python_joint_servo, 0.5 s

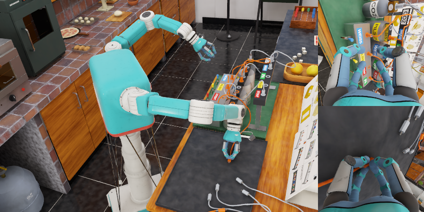R joints 87 75 -110 96 -90 92 30, 376 -508 32, -37 -46 -81, -91 0 42, 5, tips 0 -13 122, 4 0 117, 0 6 118, -15 0 122. L joints 97 54 -79 102 -103 48 80, 568 72 238, 56 -45 -69, 82 18 55, 36, tips 0 25 123, 25 0 123, 0 -25 123, -25 0 123. Torso joints 453. Base. Camera -155 -1440 1138, 19 78 -59, 94 -31 -11
right.servo_j([1.513, 1.302, -1.912, 1.684, -1.576, 1.599, 0.529])
right.gripper.move(0.005)
right.move_thumb(0.000, -0.013, 0.122)
right.move_index(0.004, 0.000, 0.117)
right.move_middle(0.000, 0.006, 0.118)
right.move_ring(-0.015, 0.000, 0.122)
left.servo_j([1.691, 0.947, -1.373, 1.779, -1.795, 0.845, 1.399])
left.gripper.move(0.036)
left.move_thumb(0.000, 0.025, 0.123)
left.move_index(0.025, 0.000, 0.123)
left.move_middle(0.000, -0.025, 0.123)
left.move_ring(-0.025, 0.000, 0.123)
torso.move(0.453)
base.move(0.000, 0.000, 0.000)

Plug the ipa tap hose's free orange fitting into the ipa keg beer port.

right.servo_j([1.597, 1.373, -1.879, 1.778, -1.539, 1.694, 0.543])
right.gripper.move(0.000)
right.move_thumb(0.000, 0.020, 0.092)
right.move_index(-0.028, 0.000, 0.081)
right.move_middle(0.000, -0.029, 0.080)
right.move_ring(0.028, 0.000, 0.077)
left.servo_j([1.691, 0.948, -1.373, 1.780, -1.795, 0.845, 1.400])
left.move_middle(0.000, -0.025, 0.124)
